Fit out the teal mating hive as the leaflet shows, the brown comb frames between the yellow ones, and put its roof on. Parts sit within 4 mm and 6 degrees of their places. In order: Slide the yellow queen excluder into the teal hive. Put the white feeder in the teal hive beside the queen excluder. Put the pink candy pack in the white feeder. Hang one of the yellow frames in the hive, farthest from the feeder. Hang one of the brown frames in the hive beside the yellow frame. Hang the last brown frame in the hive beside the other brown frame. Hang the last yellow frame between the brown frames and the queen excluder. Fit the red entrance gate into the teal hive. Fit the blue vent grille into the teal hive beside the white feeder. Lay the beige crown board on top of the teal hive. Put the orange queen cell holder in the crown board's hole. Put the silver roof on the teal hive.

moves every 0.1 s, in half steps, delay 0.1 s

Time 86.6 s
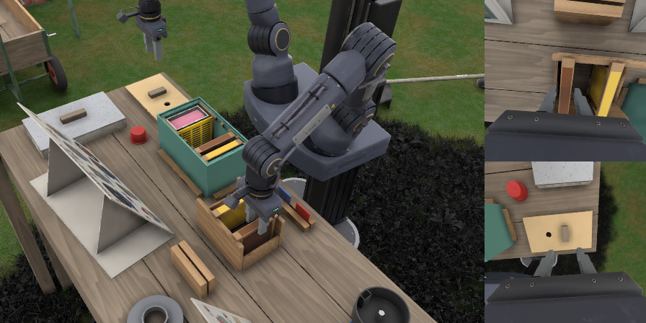C545 R439719591500600500439500579044e505630620 L518736436500600500439500579034e571637478

L501498502500500500482
hold
hold
hold
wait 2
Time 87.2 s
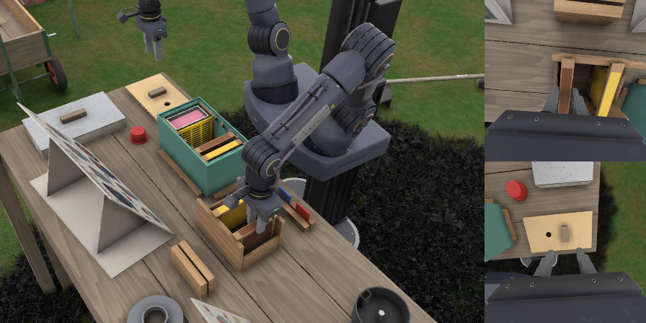C545 R439719591500600500439500579044e505630620 L518736436500600500439500579022e571638478

L502496501
L502484501500500500493
L502468501501500502504
L500438500
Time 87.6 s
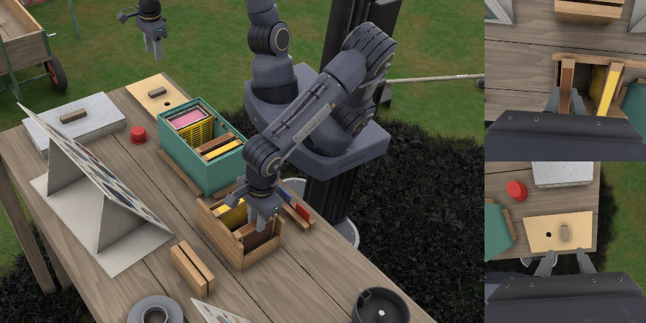C545 R439719591500600500439500579044e505630620 L518734436500600500439500579021e572637478

L502414501
L501398502
L501394504
L496400516
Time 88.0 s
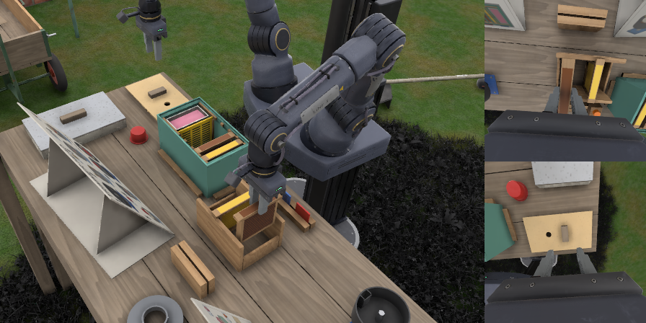C545 R439719591500600500439500579044e505630620 L518715436500600500439500579021e577634482

L488418532
L477440558
L466464582
L463482593
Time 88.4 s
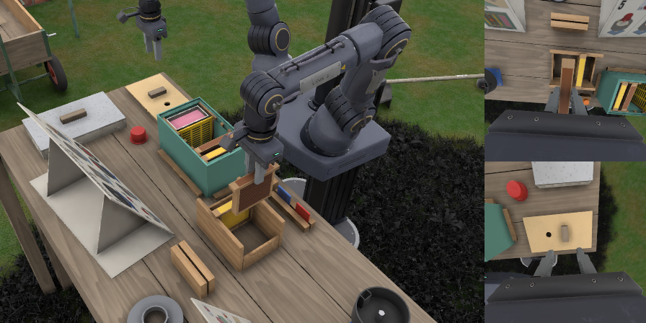C545 R439719591500600500439500579044e505630620 L514700445500600500439500579021e580632486

L459488600500500500500
L459490600
L460492598500500500500
L460492598
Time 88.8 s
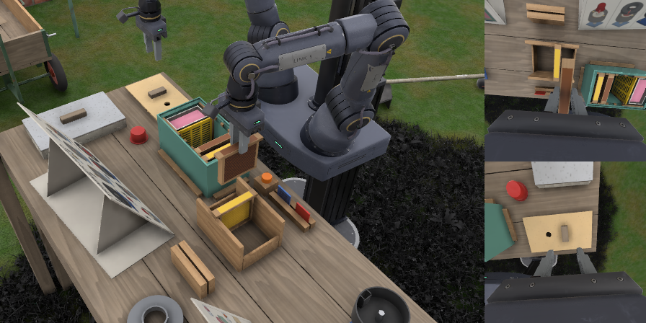C545 R439719591500600500439500579044e505630620 L505697466500600500439500579021e580631490

L459490600
L460490602
L460490598
L460490598
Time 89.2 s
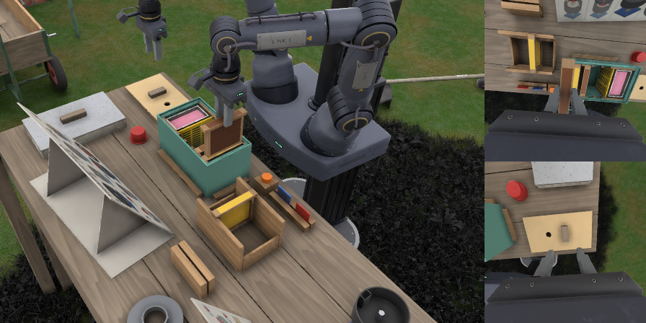C545 R439719591500600500439500579044e505630620 L495695490500600499439501579021e573630493

L460494598
L466508586
L472528572
L484552546e467508501
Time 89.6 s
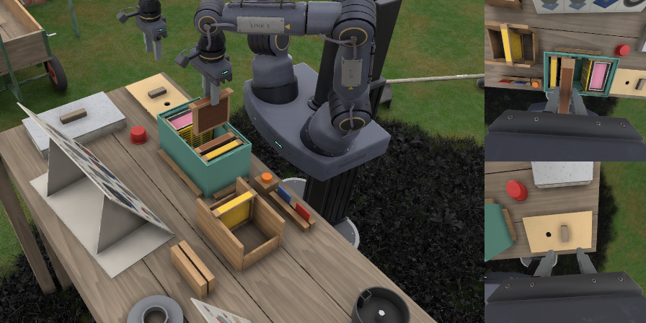C545 R439719591500600500439500579044e505630620 L487696507500600500439500579021e566630496

L494572522
L500584506
L501588502
L502586499
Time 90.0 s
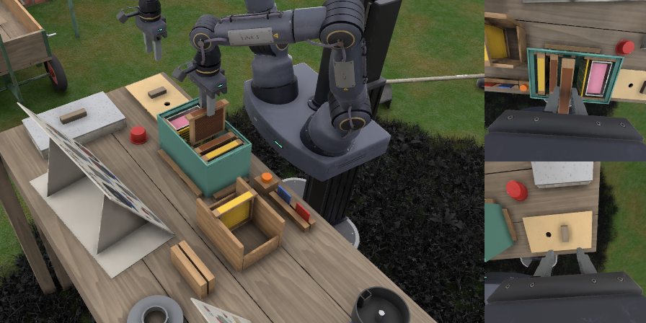C545 R439719591500600500439500579044e505630620 L485712512500600500439500579021e560632496

L502578499
L504560499
L504540499
L502518499
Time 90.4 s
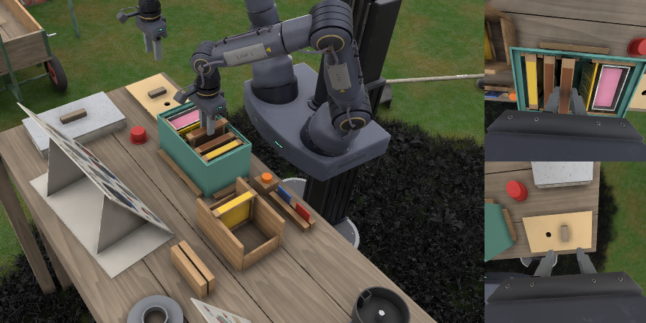C545 R439719591500600500439500579044e505630620 L485728512500600500439500579021e554634495

L502504499
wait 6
L502500499
L502504499
L504508499
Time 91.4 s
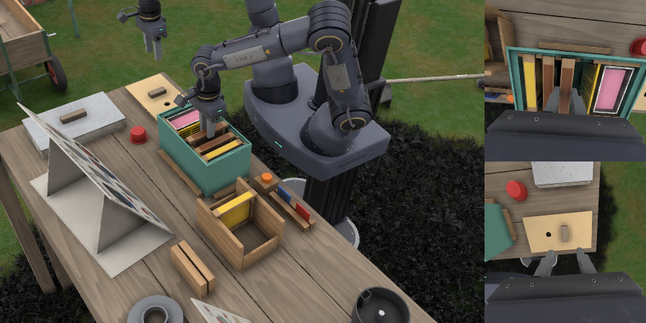C545 R439719591500600500439500579044e505630620 L485730512500600500439500579021e553635495

L504508499
L502508499
L502508499
L502508499
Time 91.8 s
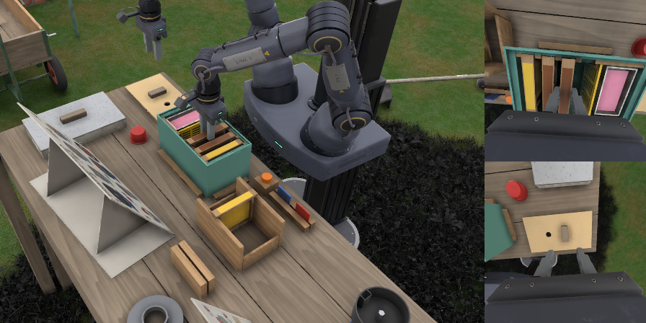C545 R439719591500600500439500579044e505630620 L485732512500600500439500579021e552635495

L502508499
hold
hold
hold
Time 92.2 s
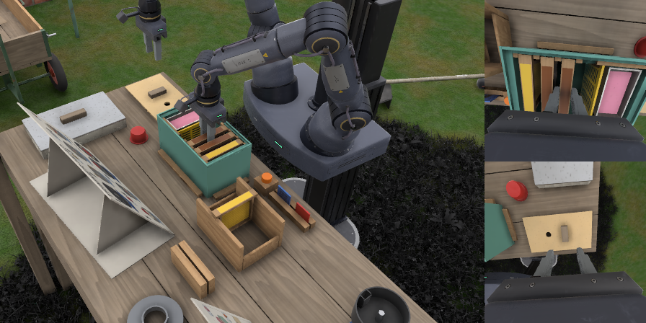C545 R439719591500600500439500579044e505630620 L485733511500600500439500579021e551635495

L502500499500500500510
L502500501500500500504
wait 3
L502498499
hold
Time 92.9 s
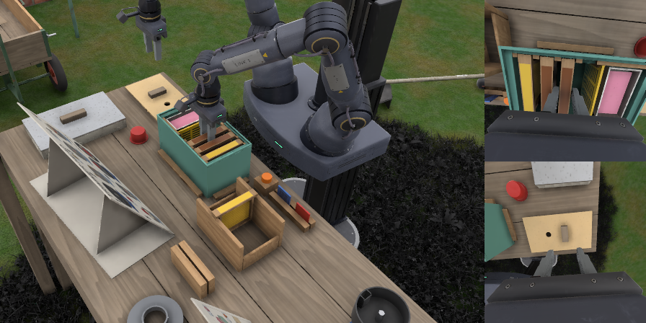C545 R439719591500600500439500579044e505630620 L485733512500600500439500579025e551635495

hold
L502484499
L502466499
L505440496
L507424488500500500509
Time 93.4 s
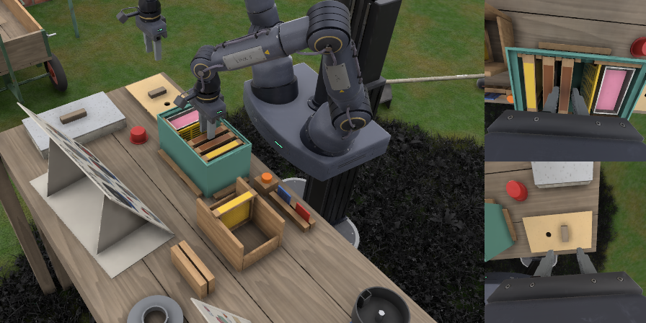C545 R439719591500600500439500579044e505630620 L485729511500600500439500579025e553635495

L512432468
L520452445
L530478421
L535496408
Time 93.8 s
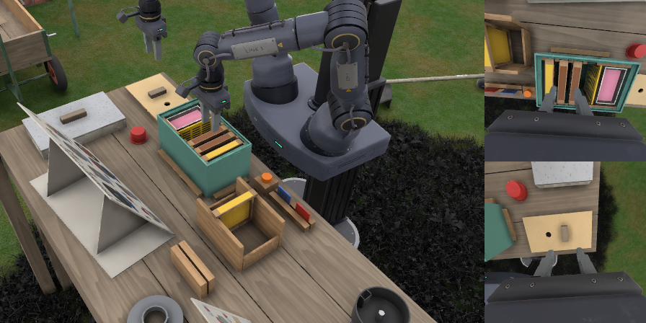C545 R439719591500600500439500579044e505630620 L488716503500600500439500579034e561632493

L537506399
L536508397
L536508397
L536506397
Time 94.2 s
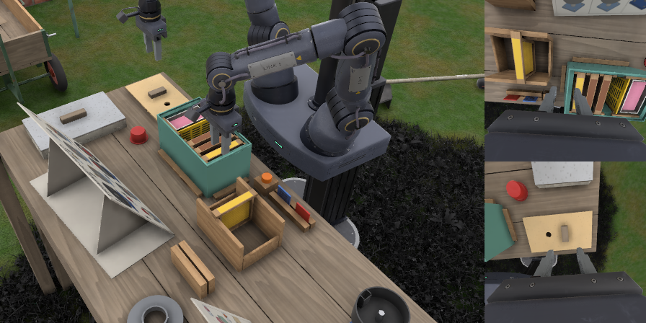C545 R439719591500600500439500579044e505630620 L496717481500600500439500579034e569632489

L538506396
L535508401
L529520417
L522530438
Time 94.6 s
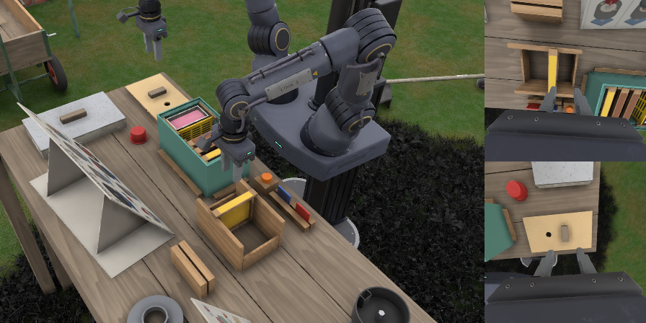C545 R439719591500600500439500579044e505630620 L503719460500600500439500579034e572633485

L515534463
L507530488
L502518499
hold
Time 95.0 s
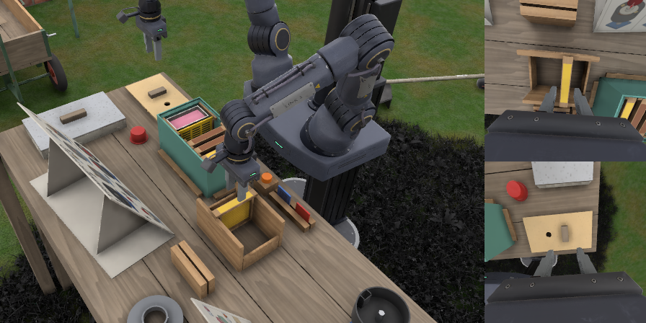C545 R439719591500600500439500579044e505630620 L505726453500600500439500579034e571635482

hold
L502498501
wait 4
L500508500
L500518500
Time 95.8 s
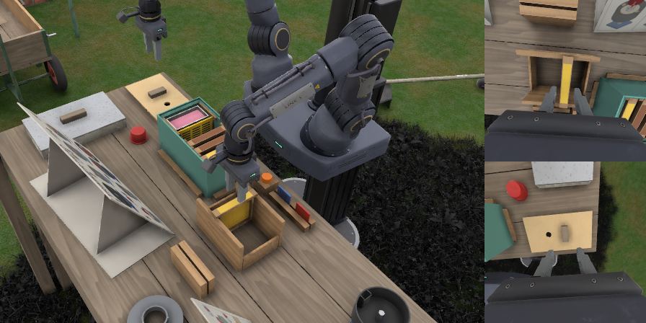C545 R439719591500600500439500579044e505630620 L505726453500600500439500579034e571635482

L502528501
L502532501
L502528499
L502522499
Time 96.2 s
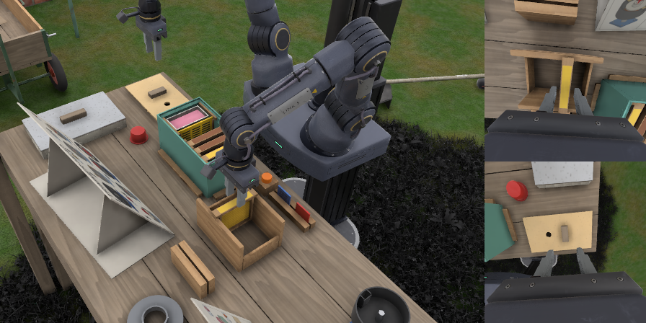C545 R439719591500600500439500579044e505630620 L505732453500600500439500579034e569636481

L502510501
hold
hold
L502500501500500500482
hold
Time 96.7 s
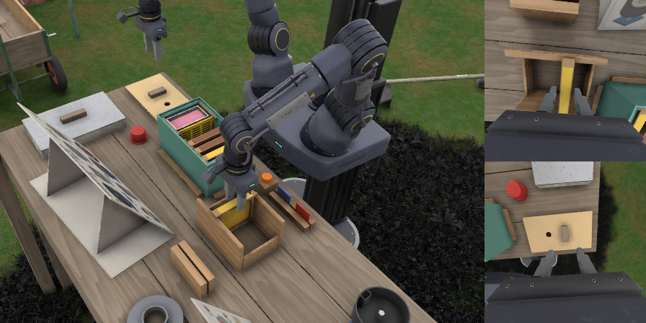C545 R439719591500600500439500579044e505630620 L505735453500600500439500579034e568637480

hold
hold
L500498500
hold
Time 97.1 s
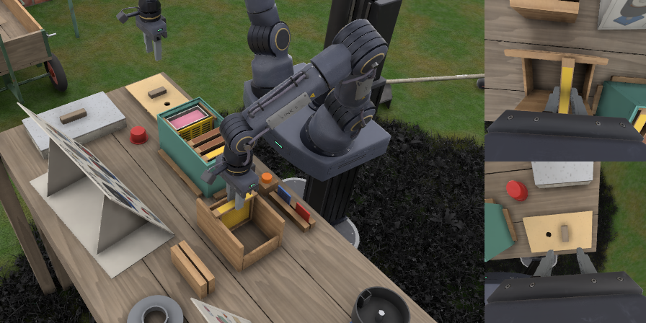C545 R439719591500600500439500579044e505630620 L505735453500600500439500579021e567637480

L502496501500500500493
L502484501500500500504
L502466501
L501438502
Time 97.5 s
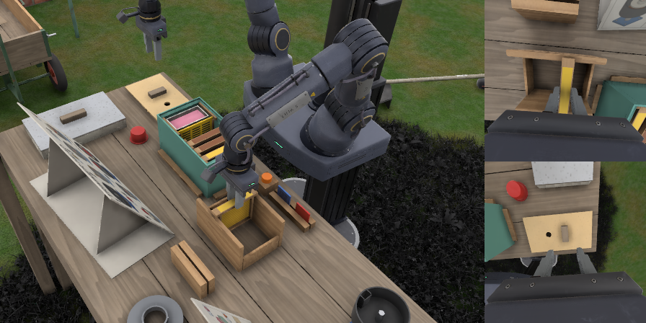C545 R439719591500600500439500579044e505630620 L505733453500600500439500579021e568637480

L501414502
L502400501
L501394502
L496402516
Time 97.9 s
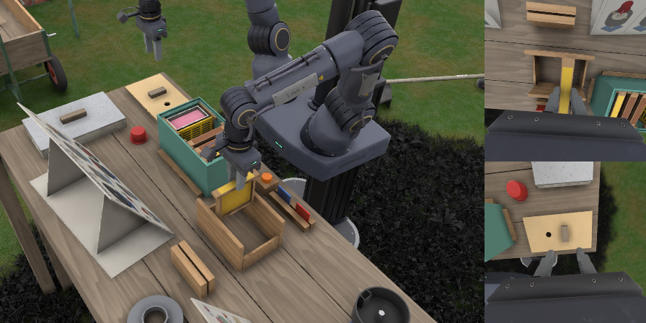C545 R439719591500600500439500579044e505630620 L505714453500600500439500579021e573634484

L490416532
L481438559
L471464583
L464480597
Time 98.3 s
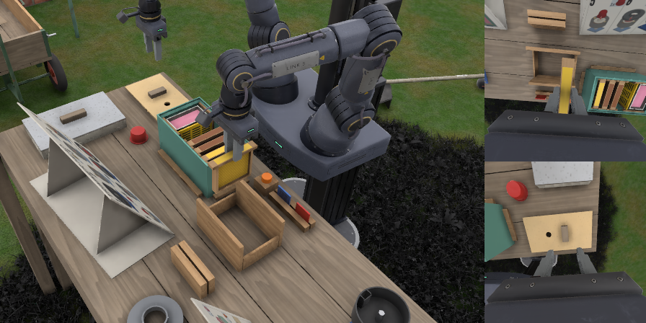C545 R439719591500600500439500579044e505630620 L502699462500600500439500579021e575632487

L463488601
L464490603
L463488601
L463488601501500502500
